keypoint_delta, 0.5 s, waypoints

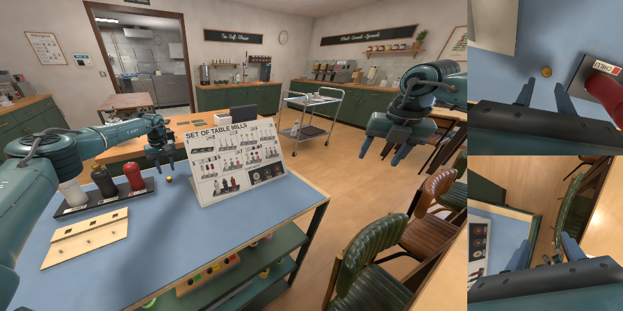R 413 232 381, 10 98 14, 83 0 -56, 62. L -291 394 550, 1 100 0, -88 1 -48, 40. Base. Camera 1311, 0 51 86, 100 0 0

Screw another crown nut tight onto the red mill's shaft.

R500500500 L507532489500500501501500499
